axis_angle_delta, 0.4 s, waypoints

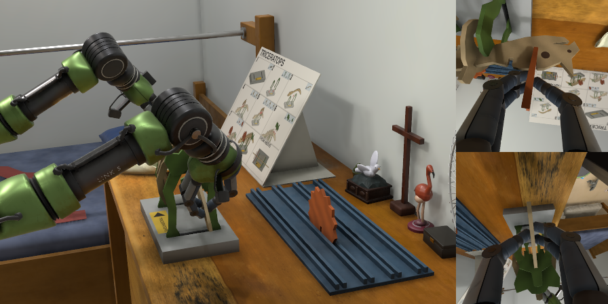R 490 -61 127, -7 49 -87, -100 -4 6, 0, tips 0 -9 144, 12 8 146, -12 8 146. L 504 276 181, 61 -6 -79, 3 100 -5, 0, tips 0 8 144, 12 -8 146, -12 -9 146. Base. Camera 250 -1122 593, 25 91 -32, 96 -27 -4

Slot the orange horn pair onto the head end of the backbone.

right position: 0.0 -0.4 -0.1; gripper: 0.0; thumb: 0.0 2.3 -1.3; index: 0.0 -1.9 -0.9; middle: 0.0 -1.8 -0.9
left position: 0.0 -0.4 -0.4; rotation: -0.08 0.81 -0.58 0.9; thumb: 0.0 -2.2 -1.2; index: 0.0 1.8 -0.9; middle: 0.0 2.0 -1.0
base: 0.0 0.0 0.0
